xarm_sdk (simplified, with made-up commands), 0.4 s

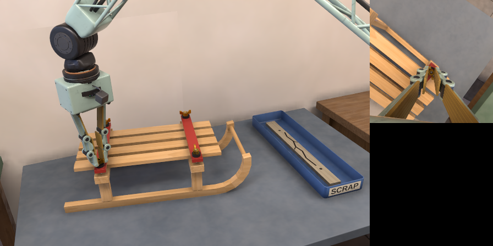R 784 450 195, 0 0 -100, -5 100 0, 17. Base. Camera -97 773 764, 72 -52 -47, -61 -79 -5
arm.set_servo_cartesian([784.0, 450.3, 194.7, -179.8, 0.1, -177.3])
arm.set_gripper_position(81)
base.move(0.0, 0.0, 0.0)

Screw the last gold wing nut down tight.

arm.set_servo_cartesian([784.0, 450.4, 194.7, -180.0, 0.3, -216.8])
arm.set_gripper_position(67)
